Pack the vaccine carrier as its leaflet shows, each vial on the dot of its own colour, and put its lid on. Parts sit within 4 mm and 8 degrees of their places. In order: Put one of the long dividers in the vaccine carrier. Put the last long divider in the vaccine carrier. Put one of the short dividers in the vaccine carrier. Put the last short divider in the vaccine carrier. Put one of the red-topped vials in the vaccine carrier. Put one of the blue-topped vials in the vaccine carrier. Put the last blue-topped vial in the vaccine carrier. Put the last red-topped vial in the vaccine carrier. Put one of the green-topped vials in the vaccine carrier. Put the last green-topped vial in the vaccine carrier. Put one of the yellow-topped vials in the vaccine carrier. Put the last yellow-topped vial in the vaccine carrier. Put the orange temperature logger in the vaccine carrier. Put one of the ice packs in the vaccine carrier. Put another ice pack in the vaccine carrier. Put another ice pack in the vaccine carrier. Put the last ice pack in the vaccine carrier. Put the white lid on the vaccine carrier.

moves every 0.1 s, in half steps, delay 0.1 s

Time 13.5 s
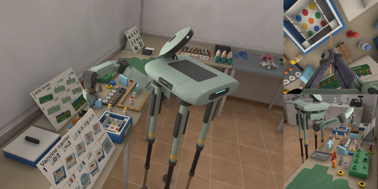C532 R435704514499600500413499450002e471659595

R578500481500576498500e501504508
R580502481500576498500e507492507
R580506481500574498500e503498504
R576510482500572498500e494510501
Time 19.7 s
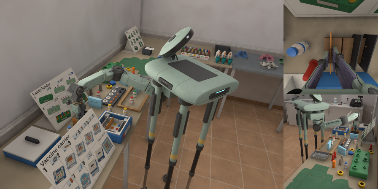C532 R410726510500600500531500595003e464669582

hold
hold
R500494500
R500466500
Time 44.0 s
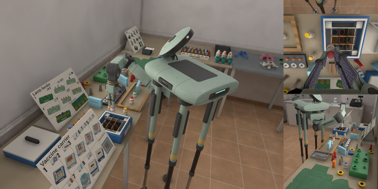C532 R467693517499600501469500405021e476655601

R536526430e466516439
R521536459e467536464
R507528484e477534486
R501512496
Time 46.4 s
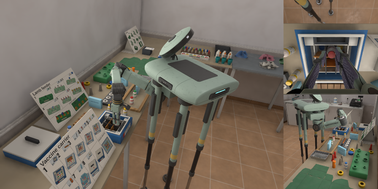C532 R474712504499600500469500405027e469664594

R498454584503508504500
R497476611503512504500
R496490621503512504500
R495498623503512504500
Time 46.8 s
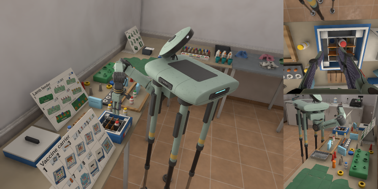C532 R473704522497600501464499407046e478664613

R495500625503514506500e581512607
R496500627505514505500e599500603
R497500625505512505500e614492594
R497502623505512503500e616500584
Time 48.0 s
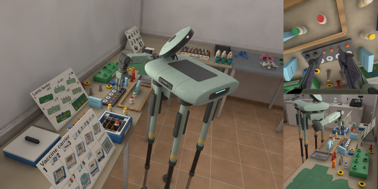C532 R470703601488599509440500420046e545668652

R495500623505514505500e577494496
R497498625505512505500e563506498
R495500625505512505500
R495502625505512505500
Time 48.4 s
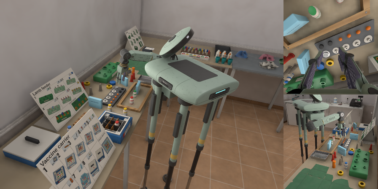C532 R469703630486598512432499427046e559670652

R495500625507514505500
R495500625507514505500
R495500623507512503500
R493500625505512503500
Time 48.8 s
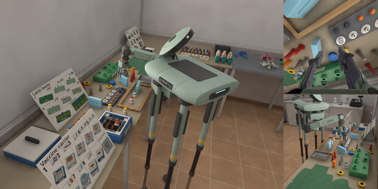C532 R468703653484597517426500433046e563673653

R493500625507512505500
R493502623507514505500
R493500623507514505500
R493500623507512505500
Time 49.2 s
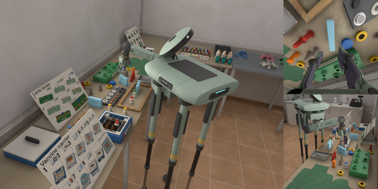C532 R467703679484597521420500440046e561675653

R494500621507512503500
R493500623507512503500
R493500623507512505500
R493500623507512505500
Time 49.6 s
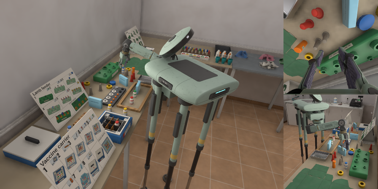C532 R466703709484595526415499448046e553675654

R493502611509512502500
R492510585506510501500
R492518554504506501500
R493516528
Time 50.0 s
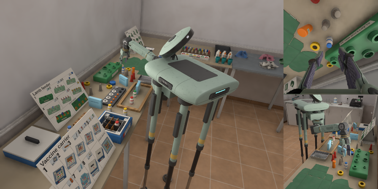C532 R466705726485595529412500453046e541675654

hold
R496500499
hold
hold
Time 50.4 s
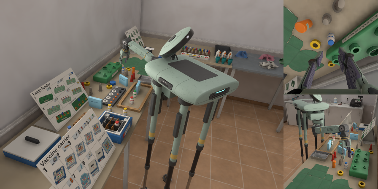C532 R465706728484594530411500454046e541676654

hold
R503538493
R506572489
R505576493
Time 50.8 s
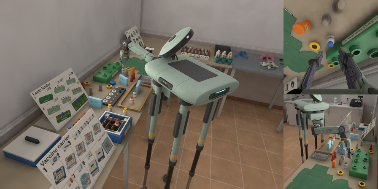C532 R466714727484594530411500454046e545679655

R501554496
R499530496
hold
R500500500
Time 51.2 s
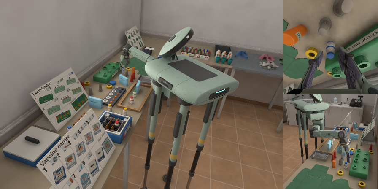C532 R466721726484594530411500454046e547683656

R500500500500500502469
hold
hold
hold
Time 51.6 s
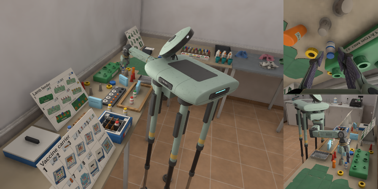C532 R466721726484594530411499454036e548683656

hold
hold
hold
hold
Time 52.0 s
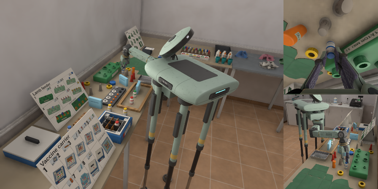C532 R466721726484594530411499454022e548683656

hold
R500498500502500500490
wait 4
R500500500
hold
hold
R500472500
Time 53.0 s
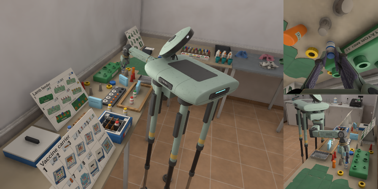C532 R466721726484594531411500454022e548683656

R500442500
R500422500
R500424500e476466492
R500424500e472466493
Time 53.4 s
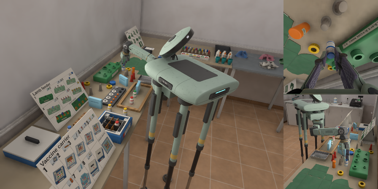C532 R466709726484594531411500454022e545677655

R500426498500502498500
R502428487500508498500
R503436473500514500500
R505462452498522500500
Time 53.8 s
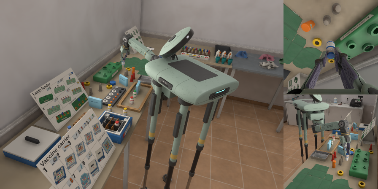C532 R466694725485594531410500457022e541669652

R510484435498530498500
R511498429496536499500
R511500427496536499500
R510502423496536499500
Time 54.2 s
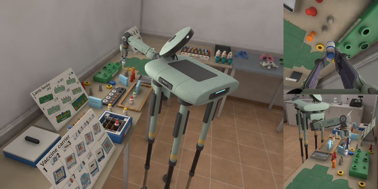C532 R468691711493594533402500478022e547666651

R510502425496536501500
R510502425496538501500
R510500425496538501500
R510500425496536499500e504494497
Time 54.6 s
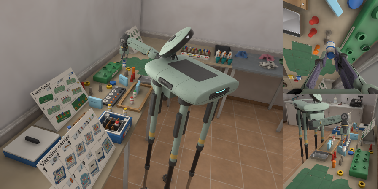C532 R471691694502595532400499508022e551663650

R510500423494536499500
R510502425494536501500
R510502425496538501500
R510502425496538501500
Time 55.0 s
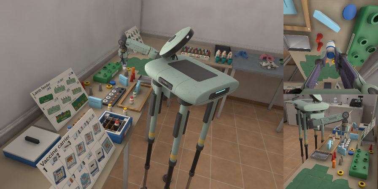C532 R473691680508595529405499530022e552661649

R508500425496538501500
R510500425496536501500
R510500425496536501500
R510500423496538503500
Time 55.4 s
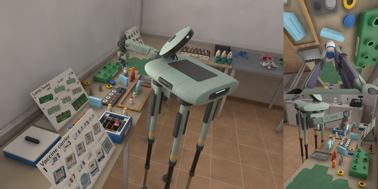C532 R475691662516596523418499557022e552659648

R508500425496536503500
R510500423496538501500
R510500425496536501500
R510500423496536503500
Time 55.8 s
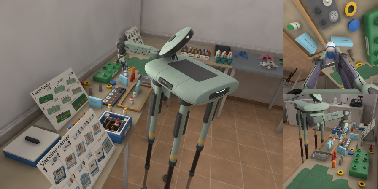C532 R477691648519596518434499575022e552655646

R508500425496536503500
R508500425496538503500
R508500423498538500500
R508500425498536498500
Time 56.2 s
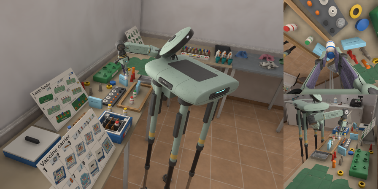C532 R479691632521597511456499590022e553650643

R508500425500536498500e487490494
R508500425500538498500e482502501
R508500425499536496500e476506504
R508500423499538496500e476502503
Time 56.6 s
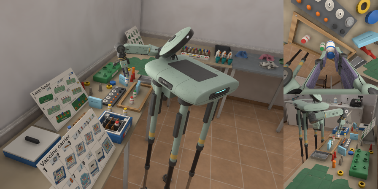C532 R482691616525597506481499598022e549648643

R508500423499538496500e472508505
R508500425497538496500e469516510
R508500423497538496500e472510505
R508500423499538496500e472506501
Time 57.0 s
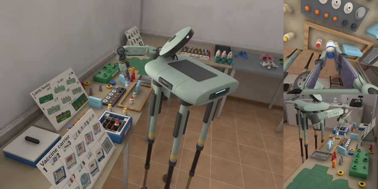C532 R483691600528596498508500600022e543650643

R508500425499536494500e468512504
R508498425497538494500e465520509
R508500423497538496500e463524511
R508500425497536496500e463524509
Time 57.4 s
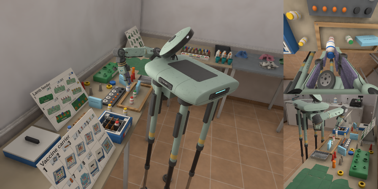C532 R485691584530595490534499594022e536653644

R508500425497536496500e460522505
R506498434497534496500e466518504
R505500442497530496500e472516503
R504500467498518498500e484510501
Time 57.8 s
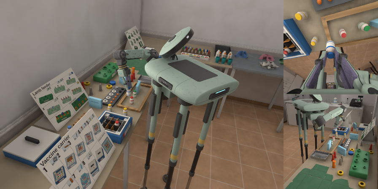C532 R487691569528594482556499583022e529656645

hold
hold
R500500500
B499500501
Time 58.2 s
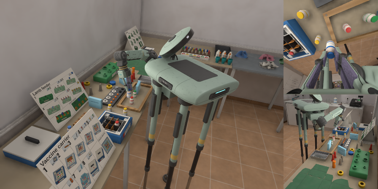C532 R488691567528594479560500580022e528657645

B497503509
B493508524
B488513542
B484517556
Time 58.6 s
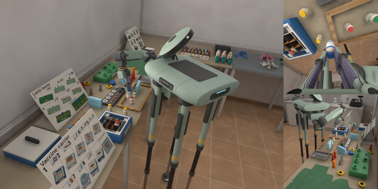C532 R484691557529594481555500583022e520657638

B481520564
B480521566
B481520564
B483517557
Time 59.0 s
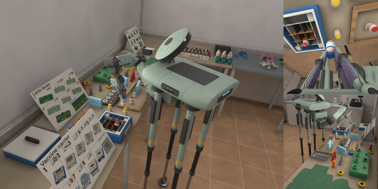C532 R477691531532594486541499591022e496657613

B487513545
B492508527
hold
hold
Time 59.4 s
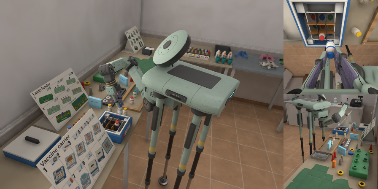C532 R475691512533594490530499595022e487657599

hold
hold
hold
R500518500
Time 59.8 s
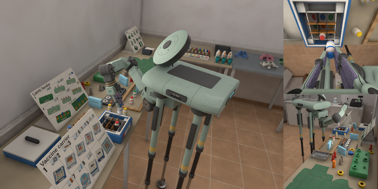C532 R475691513533594490530500595022e488657600

R500534502
R500544502
R500542502
R500540502500500502500
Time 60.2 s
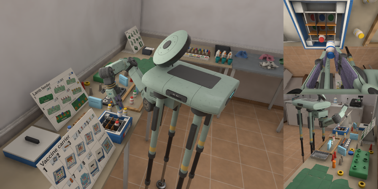C532 R475698513533594490530500595022e487660602

R500542500
R500540500
R500540500
R500546500
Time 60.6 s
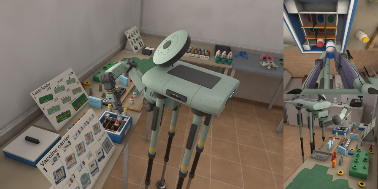C532 R475706513533594490530500595022e487663603

R502552500
R500544500e495522507
R500532500e493520505
R500518500e496510501
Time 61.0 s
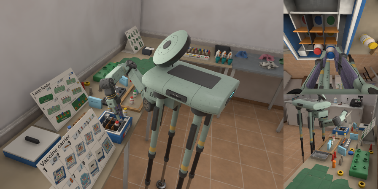C532 R476716513533594490530500595022e486668604

R500506500500500500510
R500500500500500500505
hold
hold
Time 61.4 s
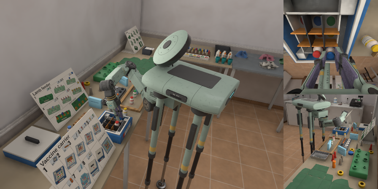C532 R475717513533594490530500595027e486668604

R500494500
R498464500
R490436498500500502519
R461430488501500504500
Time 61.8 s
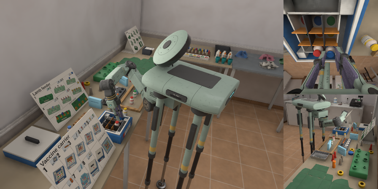C532 R475713513532594490530500595027e486665604

R427446477505500509500
R400470469504500513500
R386490464504500515500e444484443
R378498463506500515500e432504439
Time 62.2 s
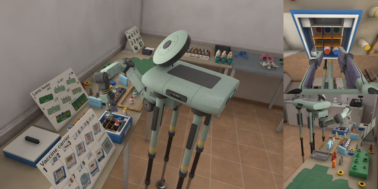C532 R459703508526596492530500595046e477659593

R376502463506500515500e426522438
R376502463505502517500e437518438
R376502463505502519500
R378502463505500519500
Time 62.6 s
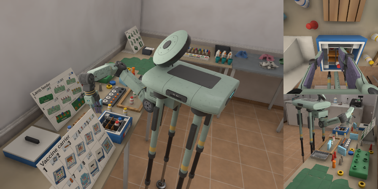C532 R434703500516599495531499595046e464661579

R376502463505500519500
R378502465505500517500
R388504467504500517500
R411514474502500514500
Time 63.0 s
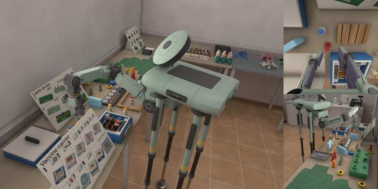C532 R409703493506600499530499595046e456661564

R442522483502500510500
R471518493
hold
R498502500
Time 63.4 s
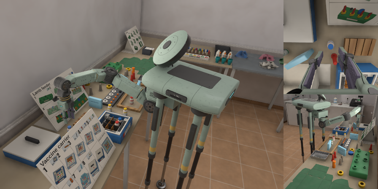C532 R399706489501600500530499595046e453662559

hold
R500506500
R498538502
R497570504
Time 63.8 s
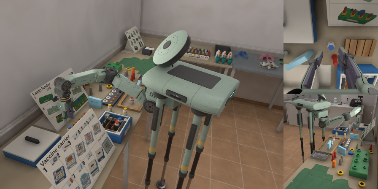C532 R399707489500600500530500595046e453664560

R497574504
R500558502500500500469
R500530500
hold
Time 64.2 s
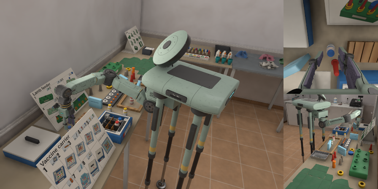C532 R398721490500600500530500595041e452669562

hold
hold
hold
R500492500
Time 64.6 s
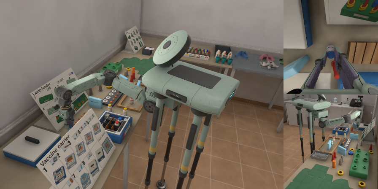C532 R398721490500600500530500595021e452669562

R500462500500500500492
R502428500
R516408504
R533406511
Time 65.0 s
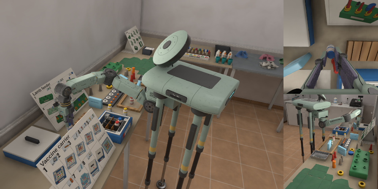C532 R399708490500600500530500595021e454663561

R561422522
R591444530e540472559
R610470537e547482574
R617486540
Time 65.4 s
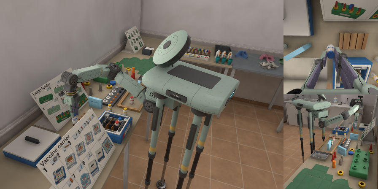C532 R413696495499600500530500595021e462656572

R621496541
R625500541
R623502541
R616504538e551506560
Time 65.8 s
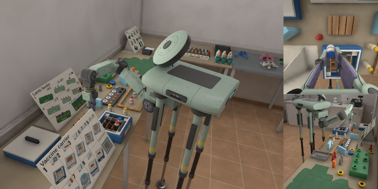C532 R439695504498600500530500595021e475653587

R589514530e537512546
R558522519
R527518508
hold
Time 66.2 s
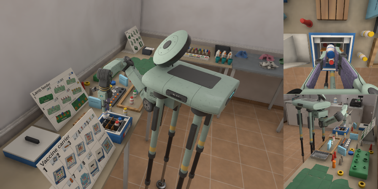C532 R455698509499600500530500595021e481655594

hold
R500500500
R500502500
R500516502
